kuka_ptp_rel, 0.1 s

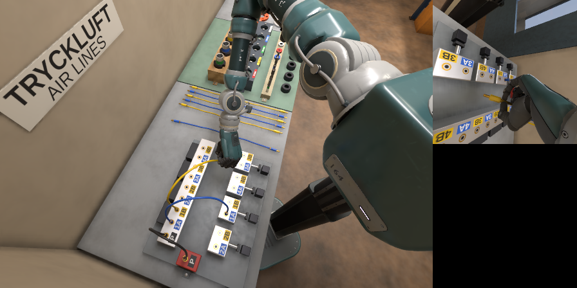R joints 20 97 -84 132 -66 4 51, 240 -241 154, 52 2 -85, -23 97 -11, 0, tips 19 36 107, 21 53 109, 7 43 70, -10 41 62, -21 40 56. Torso joints 907. Base. Camera 366 25 821, -18 -45 -88, -94 35 2

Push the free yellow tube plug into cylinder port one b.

PTP_REL {A1 -4.96, A2 -0.21, A3 3.99, A4 0.64, A5 -1.35, A6 -1.69, A7 1.15}
SET_middle({middle_x 0.0, middle_y 1.0, middle_z -1.4})
SET_ring({ring_x 0.0, ring_y 0.0, ring_z -1.1})
SET_little({little_x -0.3, little_y 0.0, little_z -1.0})
